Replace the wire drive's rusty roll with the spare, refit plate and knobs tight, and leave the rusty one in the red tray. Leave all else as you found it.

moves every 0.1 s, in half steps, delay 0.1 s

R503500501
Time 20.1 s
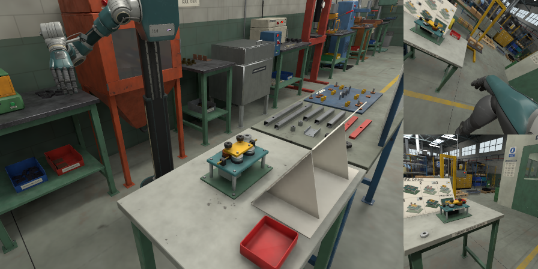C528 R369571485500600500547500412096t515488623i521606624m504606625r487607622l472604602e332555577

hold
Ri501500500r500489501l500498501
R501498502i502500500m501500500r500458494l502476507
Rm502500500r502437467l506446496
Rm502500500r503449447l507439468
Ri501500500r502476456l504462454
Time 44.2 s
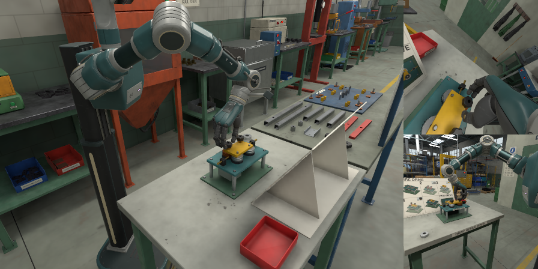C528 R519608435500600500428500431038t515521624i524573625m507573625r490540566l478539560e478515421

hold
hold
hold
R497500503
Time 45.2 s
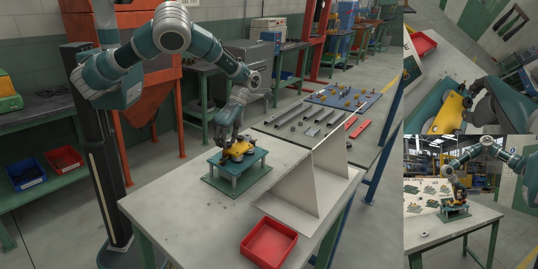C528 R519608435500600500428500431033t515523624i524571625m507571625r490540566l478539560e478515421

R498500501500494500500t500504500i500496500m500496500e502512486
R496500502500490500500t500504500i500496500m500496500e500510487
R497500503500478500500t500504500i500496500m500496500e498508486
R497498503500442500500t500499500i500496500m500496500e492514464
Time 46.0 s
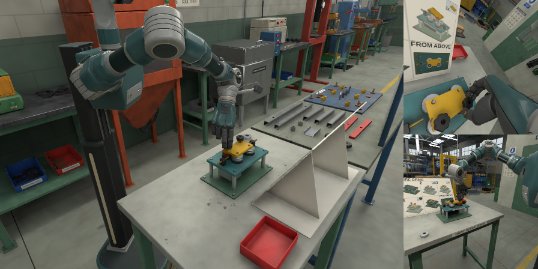C528 R519608435499600500491500400022t516528624i523565625m506565625r490540566l479539559e474518410

R499498503501382497500t500516495r500500497l501500497
R499498503501382497500i499492498m500493498r500500497l501500497e439522414
R499498503501384497500r500500497
R499498503503384497500r500500497l500500498e412550399
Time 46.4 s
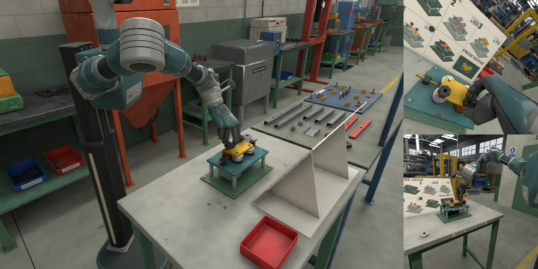C528 R519608435499600500568500427020t516530624i523565625m506564625r490540561l480539555e464522392

R500498504501384497500r500500497l500500498
R500498504501392497500
R498496505501402497500r500501498l500501498
R498498505502412499500
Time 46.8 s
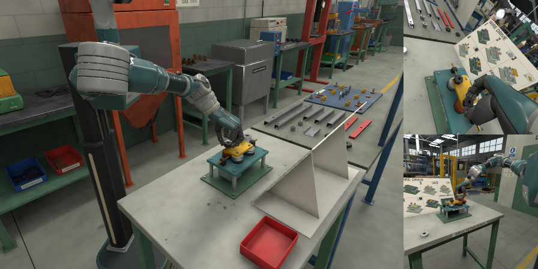C528 R519608434500600500600500496020t515529624i523564625m506564625r491539558l479539553e447530375

R498498505502424499500
R498496505502432499500r499501499l500501499
R500496504501436497500
R500496504501436497500
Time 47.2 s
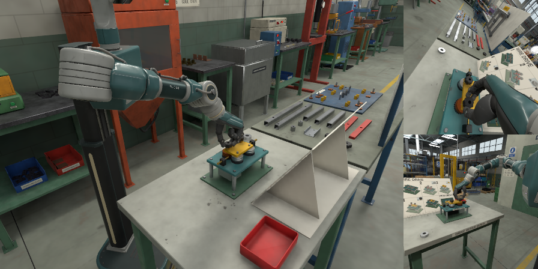C528 R519608434499600500588501547020t515529624i523564625m506564625r490541557l479541552e440532371

R500496504501434497500t502517495m500493497r500502499l500501499
R499496503500434500500
R499496503500432500500
R500496504500420500500
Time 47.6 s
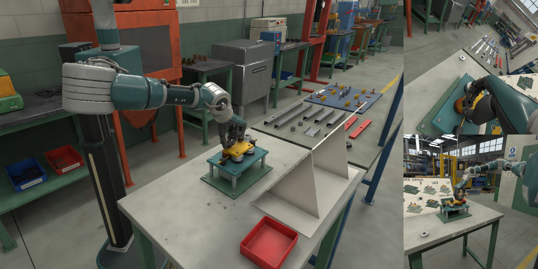C528 R519608434500600500559500581020t516529624i523564625m506563625r490543556l478542551e441538370

R500496504501408497500e551536521
R498496505502396499500
R497496503500386500500e581520549
R497498503500380500500
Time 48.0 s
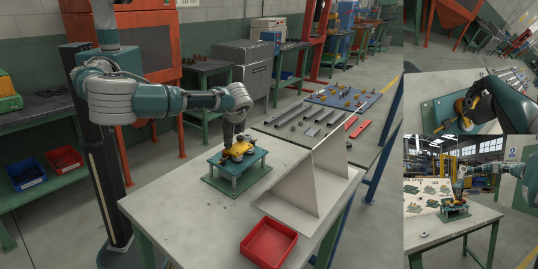C528 R519608435500600500497500600020t517529624i523564625m506563625r490543556l478542551e450545373

R497496503500380500500t499516495e586508568
R497496503500380500500
R497498503500380500500e574498576
R496498502497380499500
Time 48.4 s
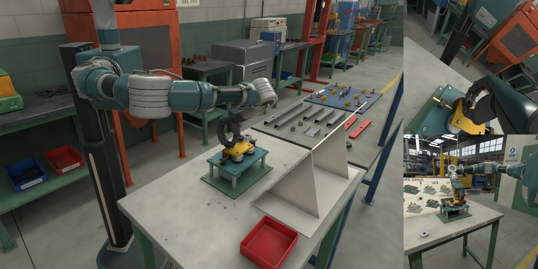C528 R519608435501600501424500564020t517529624i523565625m506563625r490543556l478542551e466548386

R496498502497380499500
R499498503497380499500e536476556
R498498501497382499500e529460550
R498498501497398499500t498515495e516460535
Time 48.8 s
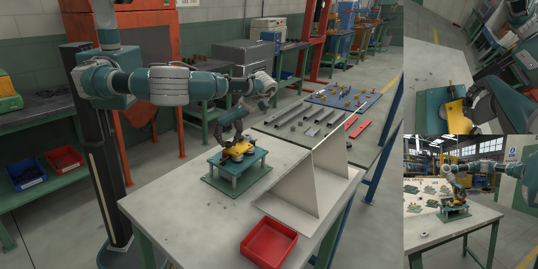C528 R519608435501600502401501487020t517530624i524565625m506564625r490543556l478542551e476546398

R498498501497424499500e509464524
R498498501496454500500
R498498501496480500500
hold
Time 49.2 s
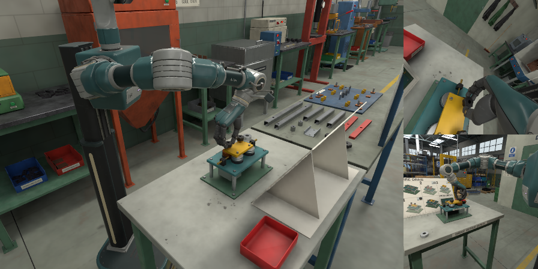C528 R519608435500600501418500443020t516530624i524565625m506564625r490543556l478542551e478538403

hold
hold
hold
R499498498e499492503
Re499492503
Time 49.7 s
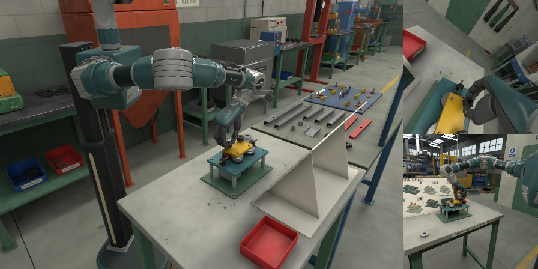C528 R519608435500600500418500443020t516529624i523565625m506564625r490543556l478542551e478538403

hold
hold
Rt500510498i500495499m500495499
R498496501500502500500t500502500i500499500m500499500
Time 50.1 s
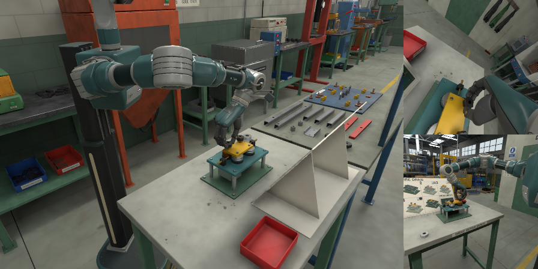C528 R519608435500600500418500443020t515529624i523564625m506564625r490543556l478542551e478537404

R498496501500506500500t500499500i500501500m500501500
R500498500500516500500t500499500i500502500m500501500
R498498501500552500500t501499500i500503500m500502500
R498498501500592500500t501498500i500503500m500502500e494520483
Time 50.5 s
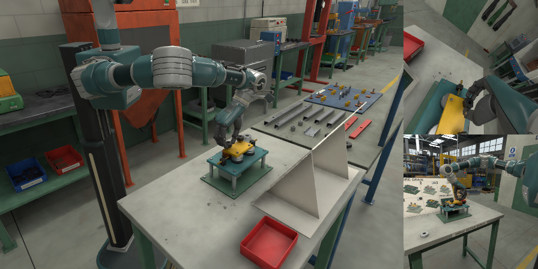C528 R519608434500600500415500447024t514527624i524565625m506566625r490543556l478542551e478538403

R498500501498614501500t501495500i500506500m500506500r500499502l500499501
R499500503498618501500m500506500r500497503l501497503e475514461
R497498503498616501500r500498506l501498505
R497496503500616500500r500499504e452506438
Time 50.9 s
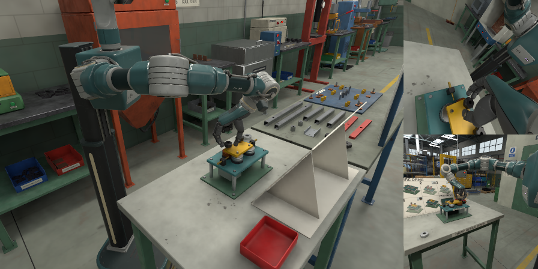C528 R519608434500600500401500517033t515523624i524571625m506571625r490541558l478540552e475541398

R497498503500618500500t500499500r500500503l500500502
R497498503500618500500r500500502l500500503e428494429
R497498503500618500500m500499500r500500502
R497498503500618500500r500500502l500500503
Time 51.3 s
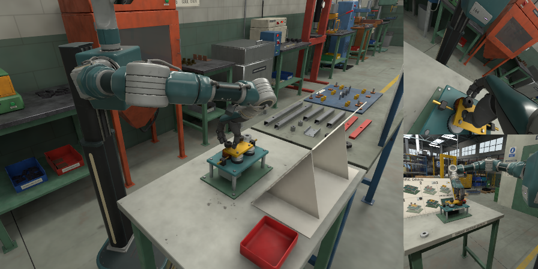C528 R519608434500600499446500584036t515521624i524572625m506573625r490540562l478539556e464541384

R497498503500618500500r500500502
R497498503500614500500r500500502
R498498505499600498500r500500502
R499500507499586498500e459450492
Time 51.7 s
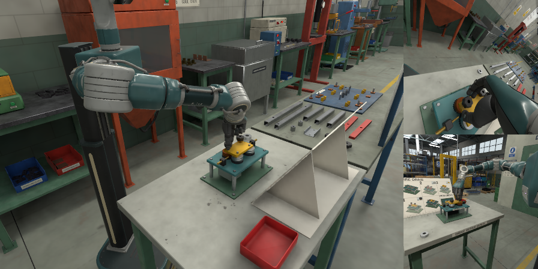C528 R519608434499600500525500597036t515521624i524572625m506572625r490540565l478539559e447539373

R499500507499576498500
R496498506500566500500
R496498506500554500500
R497498503501548502500e506436532
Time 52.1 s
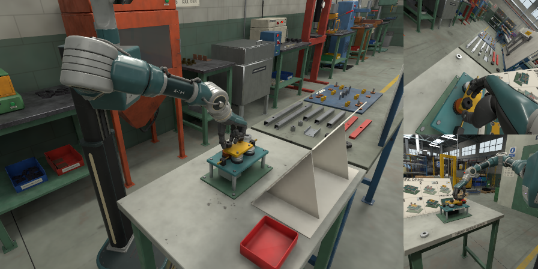C528 R519608434500600500573500569036t515521624i524572625m506572625r490540566l478539559e442526374

R497500503499548503500e505464520
R495500504499548503500e502500499
R497500503498558501500e500534480
R498500501498570501500e510558478
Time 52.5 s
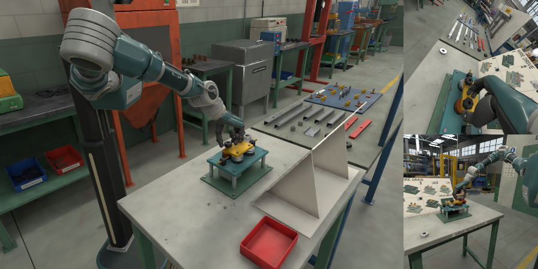C528 R519608435499600500591501541036t515521624i524572625m506572625r490540566l478539559e443518378

R500500500499580498500e521566484
R501498502497594499500e545558502
R501498502498608501500
R499500503498616501500
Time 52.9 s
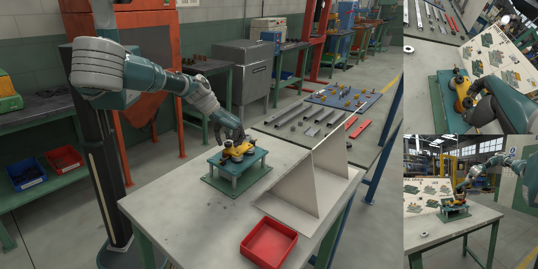C528 R519608434500600500599500487036t515521624i524572625m506572625r490540566l478539559e447530375

R499500503498618501500e589490574
R499500503497620503500
R499500503497620503500e576494580
R496500502497618503500e564502574
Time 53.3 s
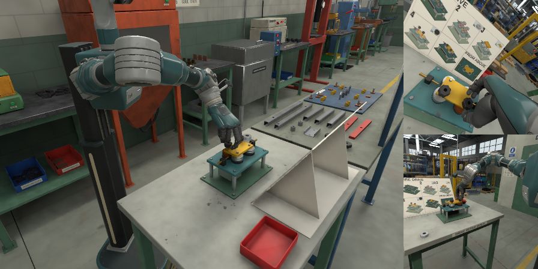C528 R519607434501600501557500418036t515521624i524572625m506572625r490540566l478539559e464530388

R498498501498618501500
R496500502499618503500e541504556
R496502502499616503500e533486558
R498498505499596503500e521438580
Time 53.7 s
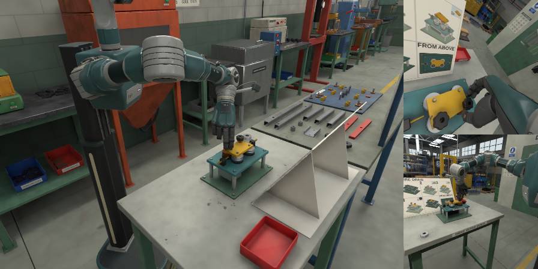C528 R519608434500600500478501402036t515521624i524572625m506572625r490540566l478539559e475531401

R498498505499574503500e511410602
R501494502499548498500e504422591
R501494502499524498500
hold
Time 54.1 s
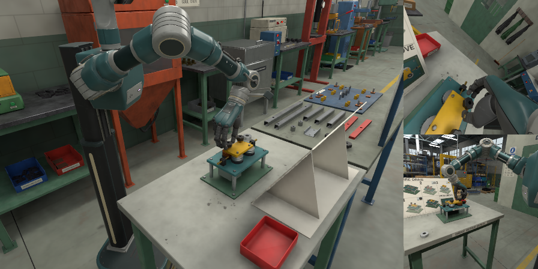C528 R519608435500600500430500429036t515521624i524572625m506572625r490540566l478539559e477516418

hold
hold
hold
hold
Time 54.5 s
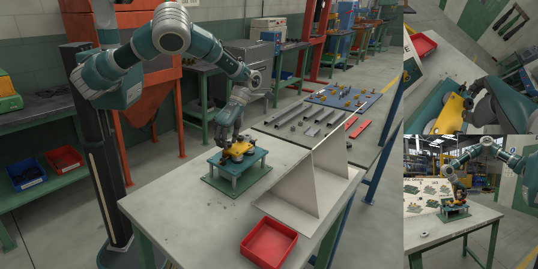C528 R519607434500600500428500431036t515521624i524572625m506572625r490540566l478539559e477516419

R496500506
hold
hold
hold
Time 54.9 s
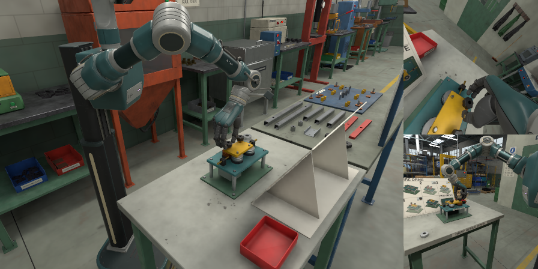C528 R519608435500600500428500431036t515521624i524572625m506572625r490540566l478539559e478516420

Rt500505500i500495500m500495500
R499498503500498500500
R499498503500496500500t500505500i500495500m500495500
R499500503500494500500t500504500i500495500m500494500
R497500503500488500500t500504500i500495500m500495500e500508491
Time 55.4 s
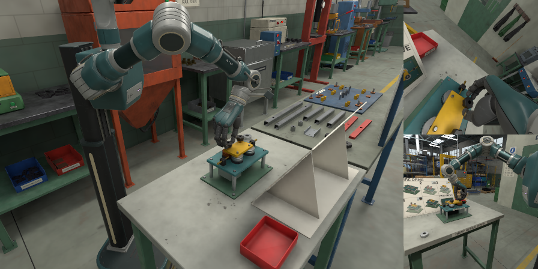C528 R519608435500600500429500430027t515526624i524567625m506567625r490540566l478539559e478516420

R497500503500478500500t500504500i500495500m500499500e499510483
R499500503500444500500t500503499i499498499m500497498e492508468
R499500503502406499500t500510497i499496498m500495497r500500498l501500499e483504457
R497500503502386499500t500512496i499495498m500493497r500500497l501501497e474510437
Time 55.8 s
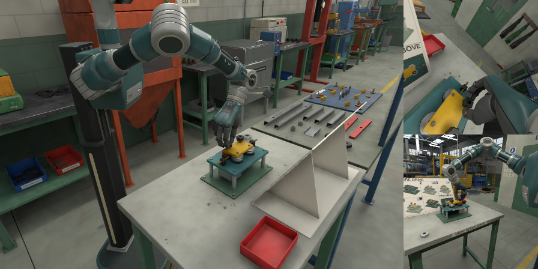C528 R519608435499600500444500417023t515527625i524564626m506565626r490540566l478539559e477517416

R497498503501382497500t500513496i499494498e467524418
R499498503501382497500t500514496i499493498m499493498r500500497e460526413
R499498503501382497500t500515496i499492498m499492497r500500497l500500498e449528407
R499498503501382497500l500500498
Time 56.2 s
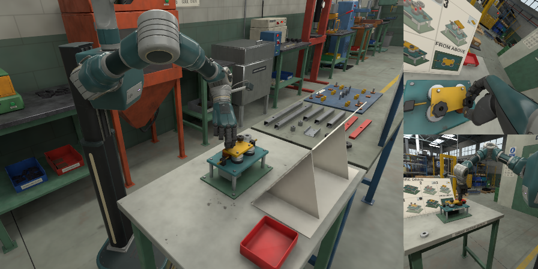C528 R519608435499600500522500403021t516529624i524564625m506565625r490540563l479540556e470520401

R497498503503382497500r500500497l500500498e422538401
R498498505501382497500r500500497l500501498
R500498504501384497500
R498496505502392499500r500501498l500501498
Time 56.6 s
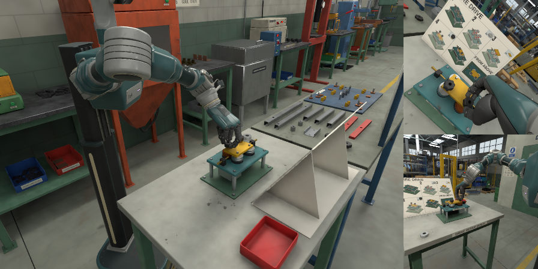C528 R519608435500600500587500451020t515529624i524564625m506564625r490540559l479540554e456526382

R498498505502400499500e430514453
R498498505502412499500
R498496505501424497500r499501499l500501499
R500496504501434497500
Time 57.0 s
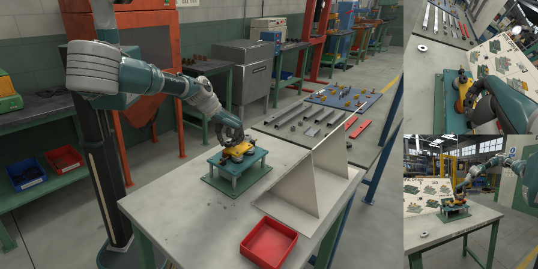C528 R519608435499600500598501520020t514529624i524564625m506565625r491541558l478541552e442529373

R500496504501438497500e487524486
R500496504502436499500r500501499e494552483
R502496504502434499500e497576479
R502496504502430499500e507580486
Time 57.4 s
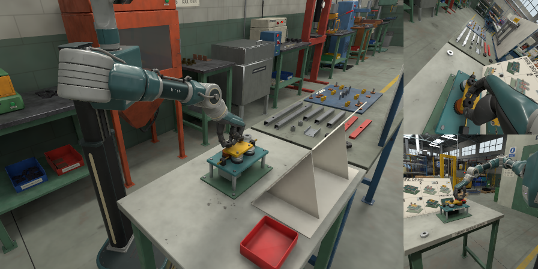C528 R519608435500600499579501561020t514528624i524563625m506564625r490542557l478542551e440534370

R499496503499424498500e521580497
R499496503499408498500t501517495m500494498r500501499
R499496503500394500500
R500496504502384499500
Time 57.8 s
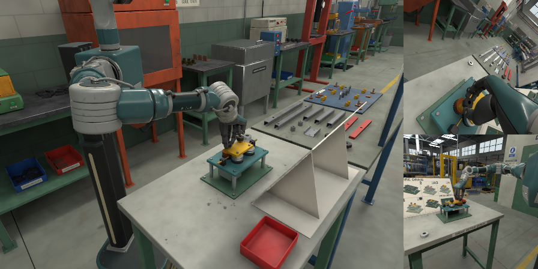C528 R519608435500600499536501593020t515528624i524564625m506564625r490542556l478542551e444549370

R500496504502380499500
R500496504500380500500e589514565
R500498504500380500500e586496573
R497498503498380501500e584486578
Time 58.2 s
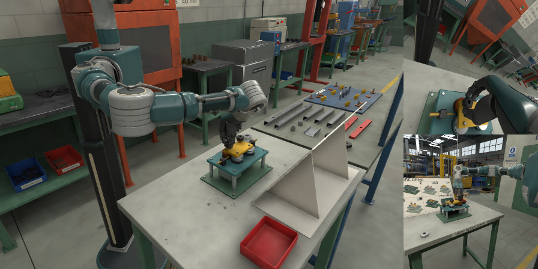C528 R519608435501600500456500590020t516529624i524564625m506564625r490543556l478542551e460554380

R497496503498380501500t498515495i498491497
R497498503498380501500e562474573
R499498503498380501500e546448567
R497496503497380499500e536438560
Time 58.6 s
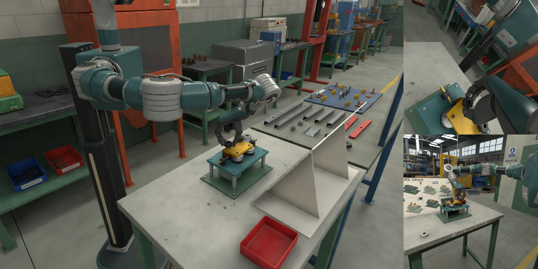C528 R519608435501600501404500528020t516529624i524565625m506564625r490543556l478542551e473551393

R497498503497388499500e523448546
R499498503498410501500
R499498503498438501500
R498498501497468499500
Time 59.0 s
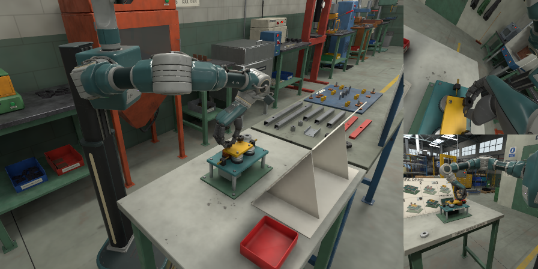C528 R519607435500600501411501455020t515530624i524565625m506564625r490543556l478542551e478540402

hold
Rt499514496i499492498
Rt499509498i499494499m501495499
R497498503498500501500
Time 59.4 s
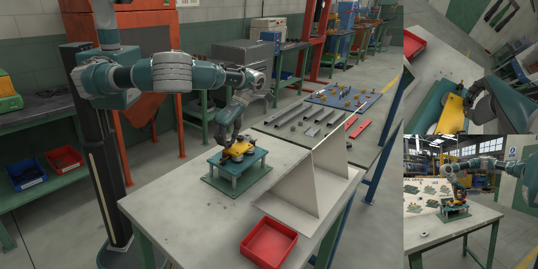C528 R519607435500600501418501443020t514529624i524564625m506564625r490543556l478542551e478540402

Rt500509498i499495499m501496499
R499498503t500504499i500498499m500498499
R499498503500502500500t500501500i500501500m499500500
R499498503500504500500t500499500i500501500m499501500
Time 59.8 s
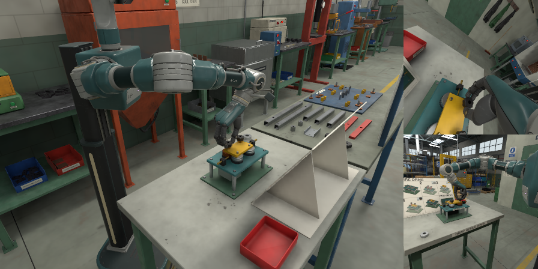C528 R519607435500600500418500443021t514528624i524564625m507565626r490543556l478542551e478540403

R499498503499510498500t500499500i500502500m499502500
R499500503499540498500t500498500i500502500e499504498
R497500503500582500500t500496500i500504500m500504500
R498498501498608501500t501495500i500506500m501506500r500498504l501498503e490518478
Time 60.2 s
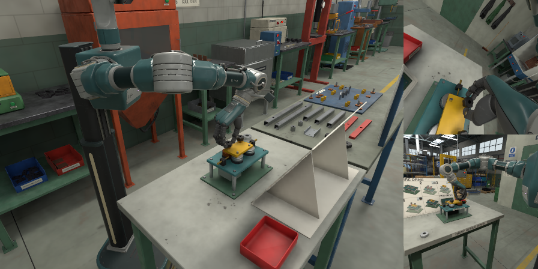C528 R519607435500600500412500453025t514527624i524567625m505567626r490543556l478542551e478540402

R498498501499616503500t501495500l500499503
R496498502500618500500r500498507l500499504e466510450
R496498502500618500500l500499502
R496498502500618500500r500500504l501497504e443500433
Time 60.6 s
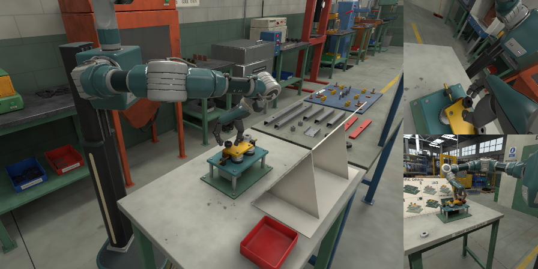C528 R519607435500600500405500530036t515522624i524573625m506573626r490541560l478541554e474543395

R497498503500618500500r500500502l501498503
R497498503500618500500r500500502l501499503e425492431
R497498503500618500500r500500502
R497498503500618500500e414482442
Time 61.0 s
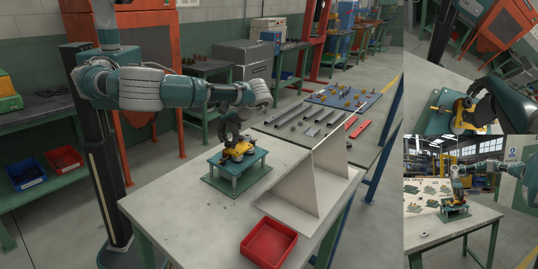C528 R519607435500600500459500591037t515521624i524573625m506573626r490540564l479538558e461543381

R497500503500616500500l500501501e421468457
R498498505500606500500
R498498505499592498500
R498498505499580498500e472434506
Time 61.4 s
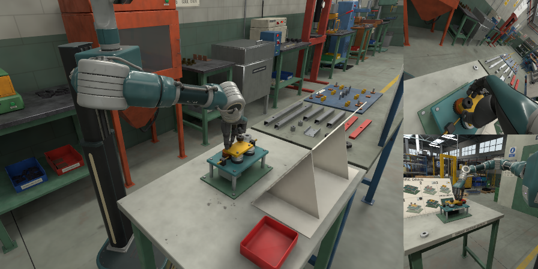C528 R519607435499600500537500593037t515521624i524573625m506573626r490541566l479539559e445536372

R496500506500568500500
R496498506500558500500
R495500504499550503500e506440532
R497498503499546503500e501470517
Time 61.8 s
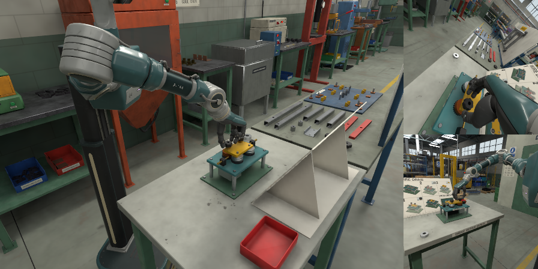C528 R519608435500600500577500563037t515521624i524573625m506573626r490541566l479539560e442521377

R496500502501548502500e499504498
R497500503500556500500e499532483
R499502503498568501500e509558476
R501500502497578499500e520564482
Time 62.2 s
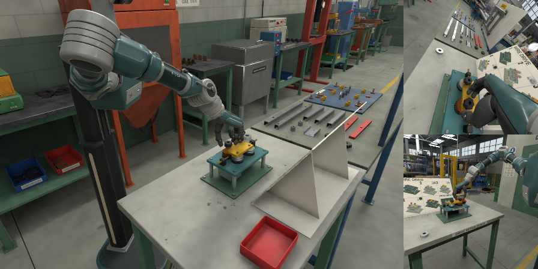C528 R519607435499600500594501533037t515521624i524573625m506573626r490541566l479539560e442519377

R503498501497592499500e540560497
R499498503498606501500
R499500503498614501500
R499500503496618502500e590490571
